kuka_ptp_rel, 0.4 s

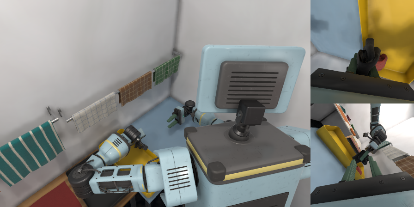R joints 69 -10 -29 35 105 -98 9, 472 120 171, -54 84 0, 21 14 97, 36. L joints 55 78 -54 129 -124 58 74, 425 330 127, 45 -16 -88, -27 91 -30, 23. Torso joints 463. Base. Camera -264 391 1099, 70 -17 -70, -21 -98 2

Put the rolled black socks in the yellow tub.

L: PTP_REL {A1 -3.11, A2 0.01, A3 0.35, A4 -0.20, A5 -5.13, A6 0.71, A7 14.97}
L: GRIP(22.3)
